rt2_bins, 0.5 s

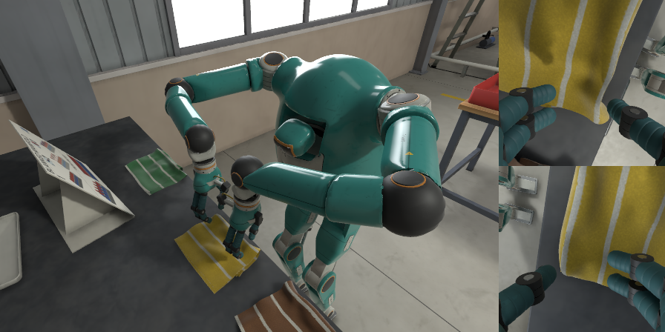R 415 -44 913, 1 9 -100, 96 28 4, 45, tips 0 -31 146, 12 30 147, -12 30 147. L 409 107 912, 5 -7 -100, -96 -29 -2, 45, tips 0 31 146, 12 -31 147, -12 -31 147. Base. Camera 667 527 1513, -45 -67 -59, -81 58 -4

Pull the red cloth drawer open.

0 128 115 161 123 127 103 164 128 128 128 128 128 128 128 128 128 128 141 161 132 129 103 164 128 128 128 128 128 128 128 128 128 128 128 128
